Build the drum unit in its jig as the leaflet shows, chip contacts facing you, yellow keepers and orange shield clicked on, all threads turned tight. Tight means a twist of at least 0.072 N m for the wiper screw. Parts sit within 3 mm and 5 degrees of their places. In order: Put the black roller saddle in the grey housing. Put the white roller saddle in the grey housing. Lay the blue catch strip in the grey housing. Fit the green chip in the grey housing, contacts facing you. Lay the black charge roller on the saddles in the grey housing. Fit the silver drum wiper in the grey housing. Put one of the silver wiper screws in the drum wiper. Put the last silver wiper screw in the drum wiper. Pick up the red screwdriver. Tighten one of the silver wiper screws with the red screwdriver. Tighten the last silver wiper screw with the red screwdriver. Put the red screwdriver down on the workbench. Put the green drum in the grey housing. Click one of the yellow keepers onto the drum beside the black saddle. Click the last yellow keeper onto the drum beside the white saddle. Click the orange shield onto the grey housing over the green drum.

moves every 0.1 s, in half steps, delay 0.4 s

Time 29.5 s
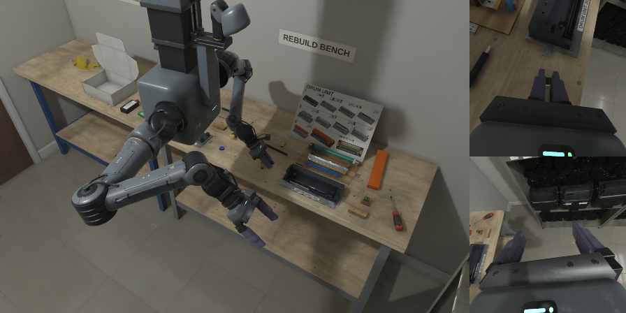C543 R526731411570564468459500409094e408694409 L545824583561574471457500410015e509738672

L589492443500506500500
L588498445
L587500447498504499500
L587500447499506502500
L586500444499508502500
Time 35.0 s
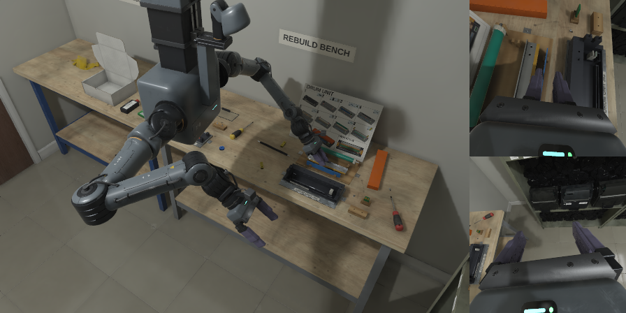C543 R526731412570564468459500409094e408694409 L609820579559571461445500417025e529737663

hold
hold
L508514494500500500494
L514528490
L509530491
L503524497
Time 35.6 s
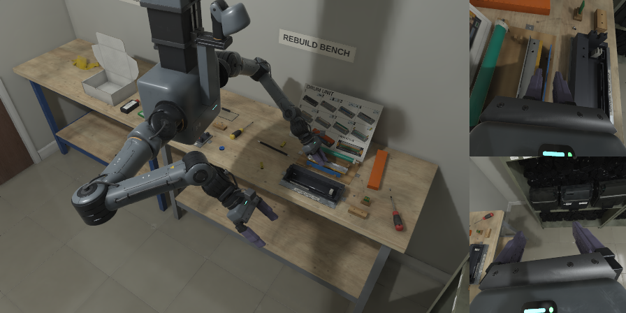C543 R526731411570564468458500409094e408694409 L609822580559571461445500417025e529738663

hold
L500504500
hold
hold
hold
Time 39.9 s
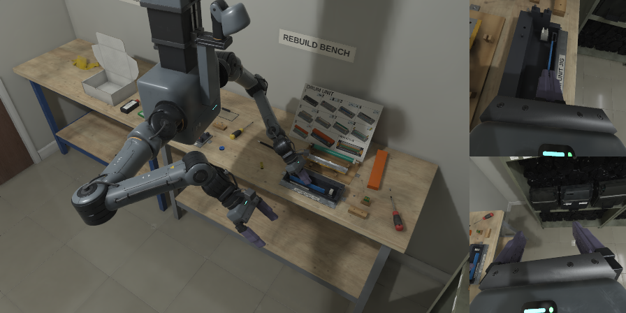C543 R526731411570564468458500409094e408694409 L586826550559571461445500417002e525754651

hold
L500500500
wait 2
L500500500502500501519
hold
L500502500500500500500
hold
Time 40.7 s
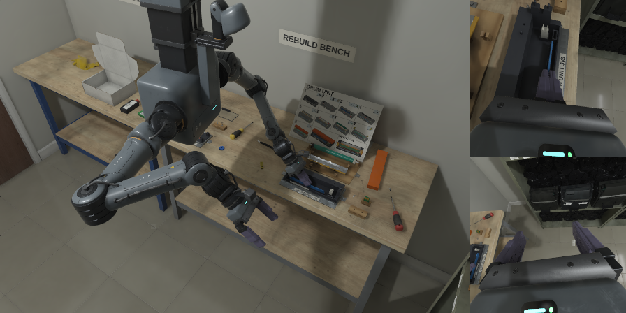C543 R526731411570564468458500409094e408694409 L586828550559571461445500417002e525755650

hold
hold
L501478498
L503442499
L530434493498500499500
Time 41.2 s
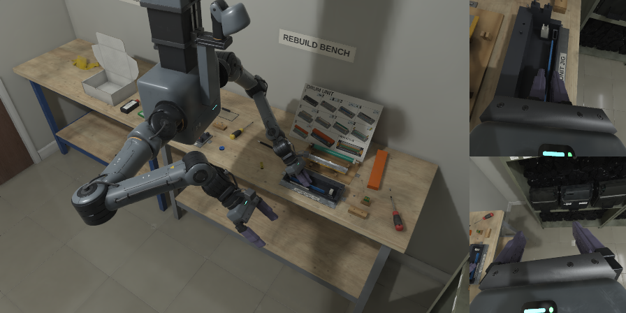C543 R526731412570564468458500409094e408694409 L586828550559571461445500417021e525755650

L568456479499500497500
L595478468499500497500
L602490466497500497500
L603496469497500497500e532520441
L601498468497500497500
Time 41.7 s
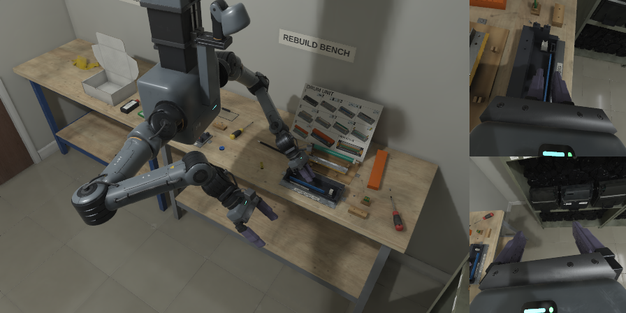C543 R526732412570564468459500409094e408694409 L591817549559571461445500417021e527752652

L602498466499500497500
L604496467499500496500
L601496468497500495500
L597498469
L587504472499498497500
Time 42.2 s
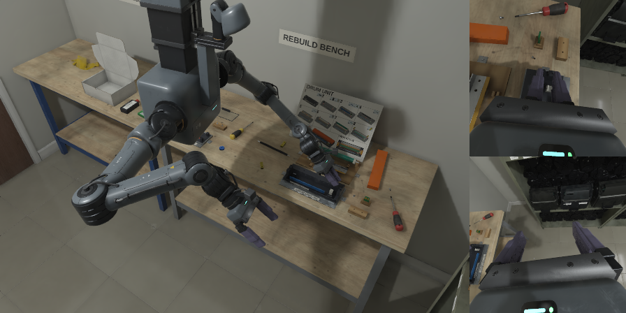C543 R526731411570564468458500409094e408694409 L619815539561568459445500417021e537756637

L571514477499498497500
L542526487499500497500
L516528497
L503522503
L499512502
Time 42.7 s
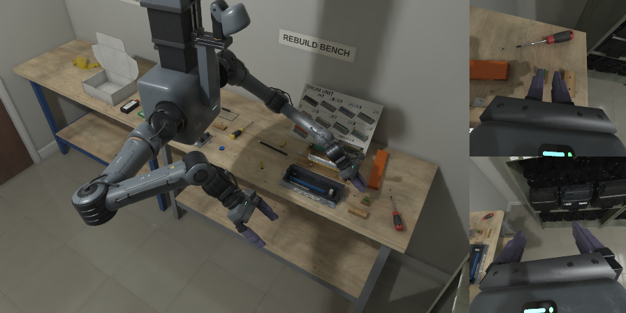C543 R526731411570564468458500409094e408694409 L647816529563565458445500416021e550753612

hold
hold
hold
L500500500
hold
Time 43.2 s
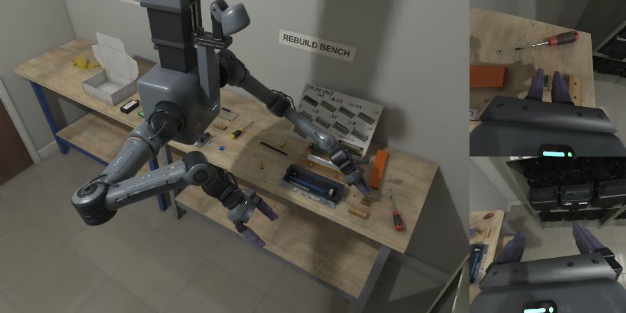C543 R526731411570564468458500409094e408694409 L650821529564565458445500416021e551753607

hold
L506516494
L512532489
L510534489
L506528496
L501516503
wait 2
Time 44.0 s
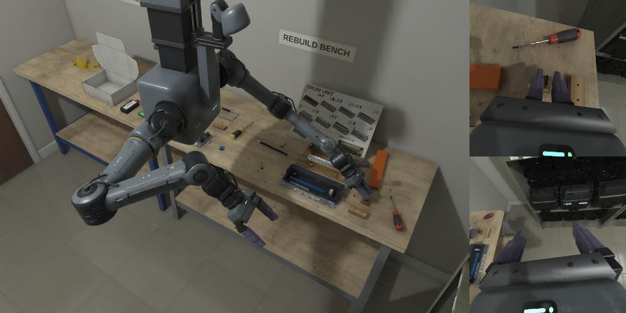C543 R526731411570564468458500409094e408694409 L652826527564565458445500416021e552753601

L500500500
L500500500500500500480
hold
L500500500
hold
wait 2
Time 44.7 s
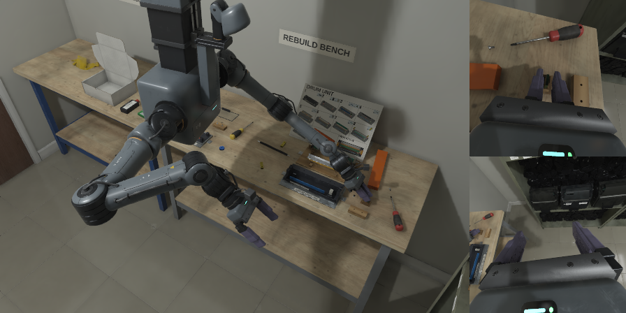C543 R526731411570564468458500409094e408694409 L652828527564565458445500416021e551753599

L500496500
L500474500
L500446500
L493424502e498498550
L478418503
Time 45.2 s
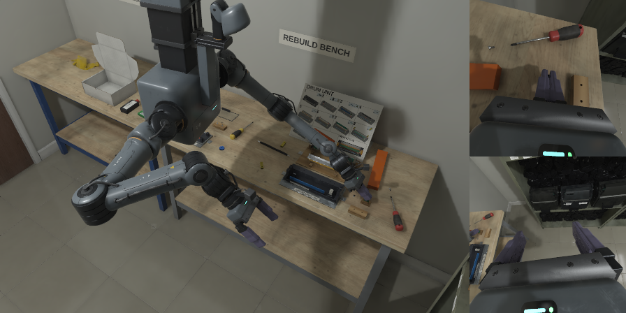C543 R526731411570564468458500409094e408694409 L652828527564565458445500416004e552753599

L448440506
L422468508
L406488509
L402496509
L404498510
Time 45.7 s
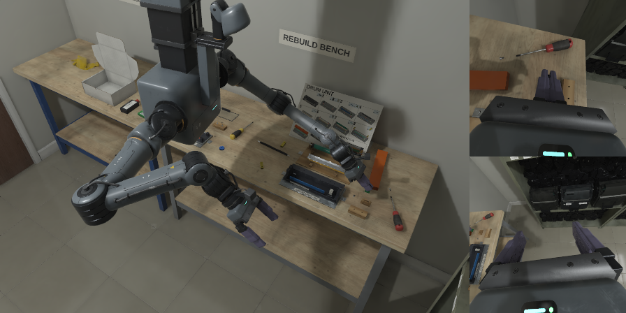C543 R526731411570564468459500409094e408694409 L646809528564565458445500416004e550753614

L406504509e460512550
L419524509
L437544506
L465552503
L487552500
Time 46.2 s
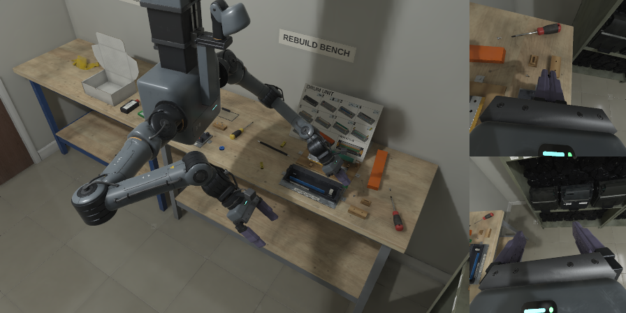C543 R526731412570564468459500409094e408694409 L619808531564565458445500416004e540757631

L498542499
L500528500
L500514500
hold
hold
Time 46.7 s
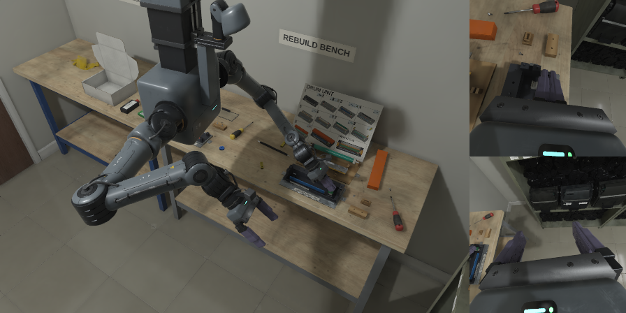C543 R526731411570564468458500409094e408694409 L610820532564565458445500416004e535760633

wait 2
L500502500
L500508500
L500510500500502500500
L500510500
L500508500
L499508497
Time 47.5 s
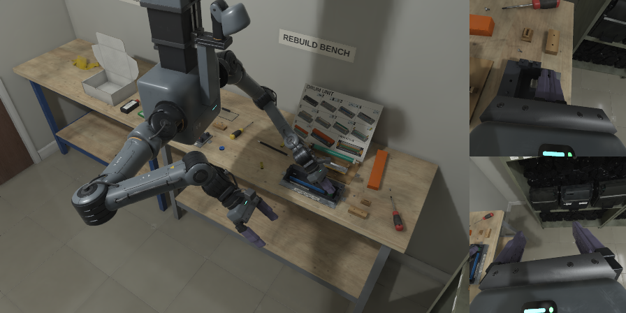C543 R526731411570564468458500409094e408694409 L610823532564565458445500416004e535760632

L500510500
L500510500
L500510500
L500510500
hold
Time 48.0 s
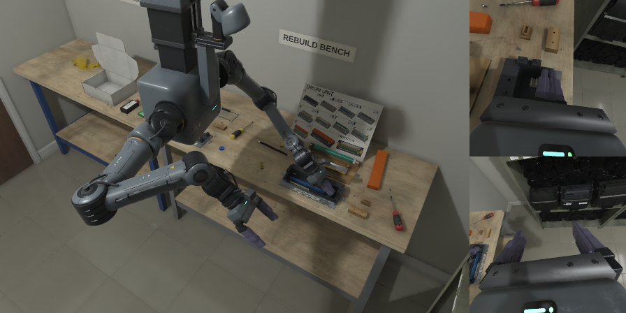C543 R526731411570564468458500409094e408694409 L610825532563565457444500417004e535761631

hold
hold
hold
hold
hold
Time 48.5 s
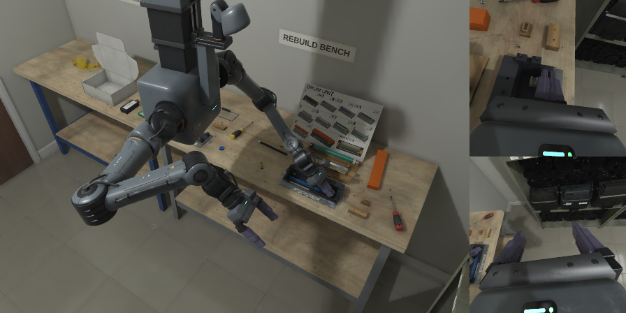C543 R526731411570564468458500409094e408694409 L610827532564564457444500417004e535761631

hold
hold
hold
hold
hold
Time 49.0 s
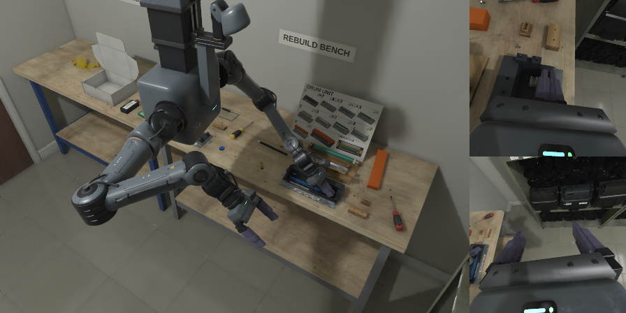C543 R526731411570564468458500409094e408694409 L610827532563564457444500417004e535761631

hold
hold
hold
hold
hold
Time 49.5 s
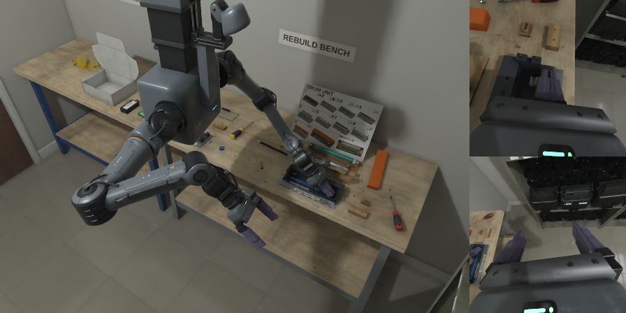C543 R526731411570564468458500409094e408694409 L610827532563564457444500417004e535761631

L498500499500500500510
hold
L500500500
hold
L502496501
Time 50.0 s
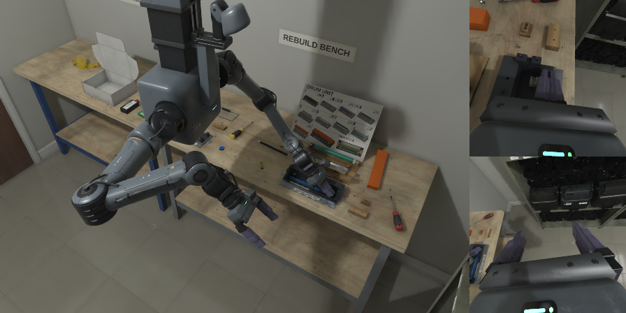C543 R526731411570564468458500409094e408694409 L610827532563564457444500417004e535761631

L500468500
L496436505
L480442535
L456470568501502503500
L442494584e468464584
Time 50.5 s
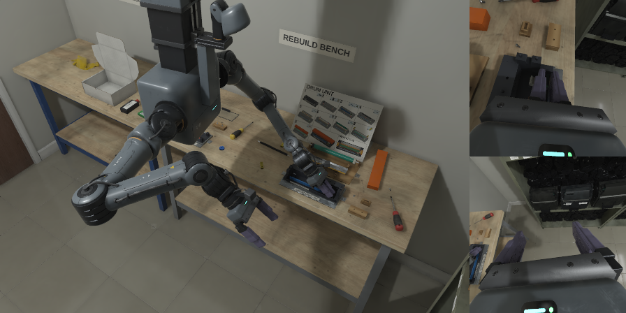C543 R526731411570564468458500409094e408694409 L610826532563565457444500417014e535760632

L442502586502502501500e465460581
L442506584501502503500
L442506586501502503500
L444506587
L442508586501502503500
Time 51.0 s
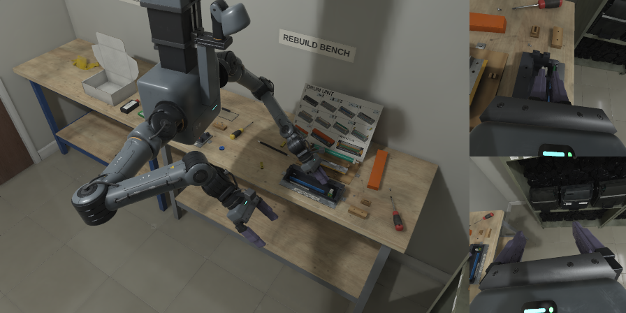C543 R526732412570564468459500409094e408694409 L602816545562565457444500417014e532753647

L442506586501504503500
L444506587
L442506584502502501500
L441506583501502503500
L444506585501502503500
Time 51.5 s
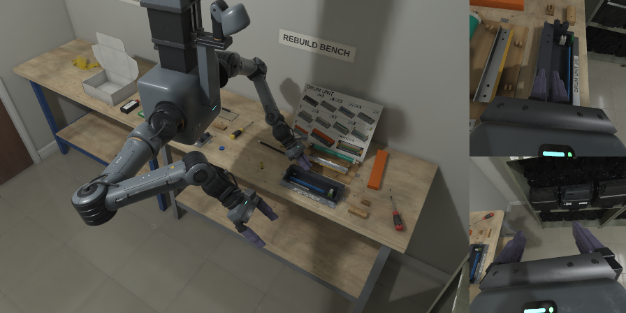C543 R526731411570564468459500409094e408694409 L586818569560567457442500418014e524736667

L444508587
L442506586502502501500
L442506584501502503500
L445508583501502503500
L448510580
